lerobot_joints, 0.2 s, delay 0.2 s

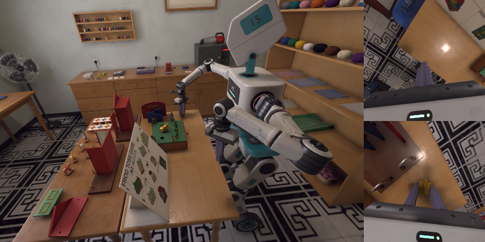R joints 100 67 -120 101 -90 69 -108, 432 -381 20, 0 0 -100, -62 -79 0, 34. L joints 111 87 -93 135 -76 102 -81, 290 341 193, 0 0 -100, 76 -64 0, 0. Torso joints 328. Base. Camera 458 908 759, -1 -85 -53, -100 4 -5
{"right_j1.pos": 100.0, "right_j2.pos": 66.8, "right_j3.pos": -120.0, "right_j4.pos": 101.5, "right_j5.pos": -90.2, "right_j6.pos": 68.9, "right_j7.pos": -108.3, "right_grip.pos": 26, "left_j1.pos": 111.0, "left_j2.pos": 86.9, "left_j3.pos": -92.7, "left_j4.pos": 134.8, "left_j5.pos": -76.1, "left_j6.pos": 102.1, "left_j7.pos": -80.9, "left_grip.pos": 0, "t1.pos": 328.1, "forward.pos": 0.0, "left.pos": 0.0, "turn_left.pos": 0.0}

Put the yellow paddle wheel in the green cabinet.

{"right_j1.pos": 103.2, "right_j2.pos": 66.4, "right_j3.pos": -117.8, "right_j4.pos": 103.5, "right_j5.pos": -88.4, "right_j6.pos": 73.7, "right_j7.pos": -104.2, "right_grip.pos": 24, "left_j1.pos": 111.0, "left_j2.pos": 86.9, "left_j3.pos": -92.7, "left_j4.pos": 134.7, "left_j5.pos": -76.2, "left_j6.pos": 102.0, "left_j7.pos": -80.9, "left_grip.pos": 0, "t1.pos": 328.1, "forward.pos": 0.0, "left.pos": 0.0, "turn_left.pos": 0.0}
